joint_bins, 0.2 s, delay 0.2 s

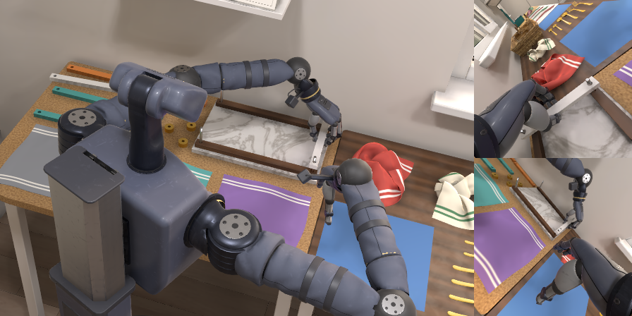R joints 95 83 -81 133 -86 63 -170, 405 -245 932, 0 0 -100, 74 67 0, 96, tips 15 -12 123, 21 106 124, 4 106 125, -13 107 122, -28 104 102. L joints 85 2 -81 43 101 -61 -36, 670 -68 848, -1 0 -100, -33 94 0, 16, tips 15 -31 124, 20 -63 125, 4 -62 125, -13 -61 122, -28 -60 110. Torso joints 561. Base. Camera -675 -733 2144, 59 42 -69, 63 -77 8

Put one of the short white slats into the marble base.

128 128 128 128 128 128 128 255 128 128 128 128 128 128 128 128 128 128 128 128 128 128 128 126 129 128 129 127 130 128 3 128 128 128 128 128 128 128 128 128 128 128 128 128 128 128 128 128 128 128
